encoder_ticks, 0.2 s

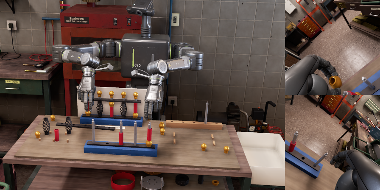R joints 95 47 -88 94 63 -67 53, 588 -224 1081, 6 3 -100, 100 0 6, 68, tips 15 5 124, 24 89 125, 7 88 125, -10 40 66, -21 39 60. L joints 97 12 -91 52 69 -63 41, 693 62 1090, 5 0 -100, -100 8 -5, 22, tips 15 -25 125, 24 -63 126, 6 -61 125, -10 -43 56, -22 -42 51. Torso joints 343. Base. Camera 2189 118 1755, -93 -6 -35, -7 100 3
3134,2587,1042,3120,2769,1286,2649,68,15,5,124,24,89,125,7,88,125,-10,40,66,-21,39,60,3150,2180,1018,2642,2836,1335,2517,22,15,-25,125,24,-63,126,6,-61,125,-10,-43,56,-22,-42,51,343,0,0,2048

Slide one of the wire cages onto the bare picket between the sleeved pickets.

3108,2698,1045,3183,2780,1324,2610,68,15,5,124,24,89,125,7,88,125,-10,40,66,-21,39,60,3158,2089,1032,2576,2843,1326,2500,7,18,-39,122,23,-54,123,6,-58,124,-11,-43,56,-22,-42,51,345,0,0,2048
